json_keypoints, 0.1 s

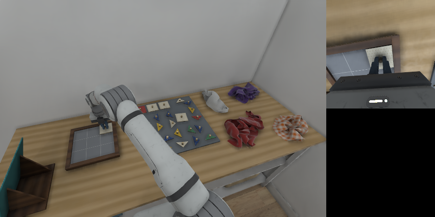R 699 286 840, 0 0 -100, -7 -100 0, 11. Base. Camera 3 126 1577, 70 -21 -68, -29 -96 0
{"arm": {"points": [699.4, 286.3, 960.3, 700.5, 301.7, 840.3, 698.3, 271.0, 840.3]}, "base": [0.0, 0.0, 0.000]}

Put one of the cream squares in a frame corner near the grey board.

{"arm": {"points": [700.2, 285.1, 957.0, 701.0, 295.1, 837.0, 699.5, 275.2, 837.0]}}
